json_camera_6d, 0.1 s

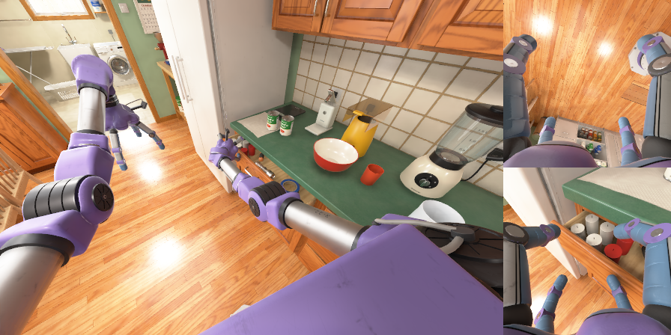R -127 -137 1060, 12 -31 94, 59 79 18, 120, tips 0 -70 179, 69 0 179, -1 70 179, -69 0 179. L -483 -78 676, -6 74 67, 97 -11 21, 195, tips 0 110 179, 110 0 179, 0 -110 179, -110 0 179. Camera 791, 0 -71 -70
{"right": {"position": [-0.127, -0.137, 1.060], "rotation": [0.798, -0.536, -0.276, 0.591, 0.785, 0.184], "gripper": 0.120, "thumb": [0.000, -0.070, 0.179], "index": [0.069, 0.000, 0.179], "middle": [-0.001, 0.070, 0.179], "ring": [-0.069, 0.000, 0.179]}, "left": {"position": [-0.483, -0.078, 0.676], "rotation": [-0.229, -0.667, 0.709, 0.971, -0.109, 0.211], "gripper": 0.195, "thumb": [0.000, 0.110, 0.179], "index": [0.110, 0.000, 0.179], "middle": [0.000, -0.110, 0.179], "ring": [-0.110, 0.000, 0.179]}}

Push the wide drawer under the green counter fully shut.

{"right": {"position": [-0.096, -0.152, 1.074], "rotation": [0.773, -0.545, -0.324, 0.625, 0.742, 0.243], "gripper": 0.119, "thumb": [0.000, -0.069, 0.179], "index": [0.070, 0.000, 0.179], "middle": [0.009, 0.068, 0.179], "ring": [-0.070, 0.000, 0.179]}, "left": {"position": [-0.482, -0.078, 0.676], "rotation": [-0.229, -0.666, 0.710, 0.971, -0.109, 0.211], "gripper": 0.195, "thumb": [0.000, 0.110, 0.179], "index": [0.110, 0.000, 0.179], "middle": [0.000, -0.110, 0.179], "ring": [-0.110, 0.000, 0.179]}}
